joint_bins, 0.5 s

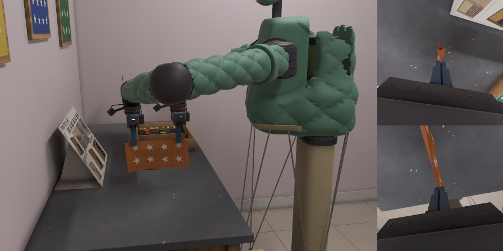R joints 70 10 -87 121 72 -99 95, 462 182 192, 0 0 -100, 24 -97 0, 2. L joints 88 55 -101 122 -99 80 -97, 638 227 191, 0 0 -100, 25 -97 0, 2. Torso joints 747. Base. Camera 280 1697 635, 9 -97 -24, -100 -9 -1

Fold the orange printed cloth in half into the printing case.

126 160 130 159 129 127 127 2 125 99 134 130 127 133 159 0 128 128 128 128
